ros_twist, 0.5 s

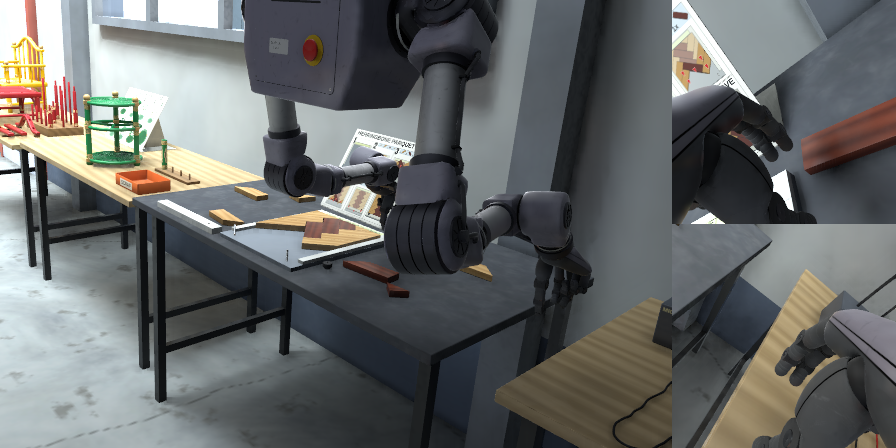R 292 -331 145, 0 0 -100, 100 0 0, 56, tips 15 11 124, 24 82 125, 5 82 125, -11 40 66, -27 38 59. L 540 283 91, 10 1 -99, -99 -9 -10, 57, tips 15 -10 125, 24 -83 125, 5 -83 125, -11 -40 66, -27 -38 59. Base. Camera -753 -814 613, 67 68 -30, 73 -68 7

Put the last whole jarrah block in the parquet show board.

right_twist: {linear: {x: 0.000, y: 0.000, z: 0.000}, angular: {x: 0.00, y: 0.00, z: 0.00}}
right_gripper: {position: 0.056}
right_thumb: {thumb_x: 0.000, thumb_y: 0.000, thumb_z: 0.000}
right_index: {index_x: 0.000, index_y: 0.000, index_z: 0.000}
right_middle: {middle_x: 0.000, middle_y: 0.000, middle_z: 0.000}
right_ring: {ring_x: 0.000, ring_y: 0.000, ring_z: 0.000}
right_little: {little_x: 0.000, little_y: 0.000, little_z: 0.000}
left_twist: {linear: {x: 0.114, y: -0.116, z: -0.028}, angular: {x: -0.01, y: 0.06, z: -0.44}}
left_gripper: {position: 0.057}
left_thumb: {thumb_x: 0.000, thumb_y: 0.000, thumb_z: 0.000}
left_index: {index_x: 0.000, index_y: 0.000, index_z: 0.000}
left_middle: {middle_x: 0.000, middle_y: 0.000, middle_z: 0.000}
left_ring: {ring_x: 0.000, ring_y: 0.000, ring_z: 0.000}
left_little: {little_x: 0.000, little_y: 0.000, little_z: 0.000}
cmd_vel: {linear: {x: 0.000, y: 0.000}, angular: {z: 0.000}}
